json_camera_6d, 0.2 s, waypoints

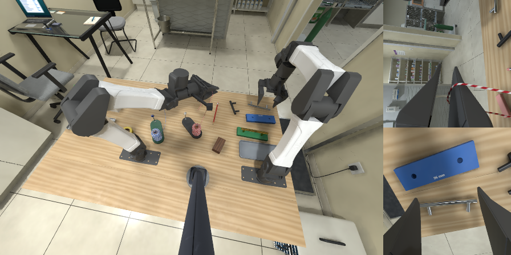R 385 -119 659, -2 54 84, -97 -20 10, 75. L 112 -172 587, 82 -36 44, -17 59 79, 17. Camera 629, 0 -50 -87
{"right": {"position": [0.385, -0.119, 0.659], "rotation": [-0.226, 0.820, -0.527, -0.974, -0.201, 0.105], "gripper": 0.075}, "left": {"position": [0.112, -0.172, 0.587], "rotation": [0.549, 0.724, -0.418, -0.169, 0.585, 0.793], "gripper": 0.017}}

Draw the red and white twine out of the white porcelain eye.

{"right": {"position": [0.385, -0.119, 0.659], "rotation": [-0.226, 0.820, -0.527, -0.974, -0.201, 0.105], "gripper": 0.075}, "left": {"position": [0.108, -0.178, 0.567], "rotation": [0.548, 0.724, -0.419, -0.125, 0.566, 0.815], "gripper": 0.017}}
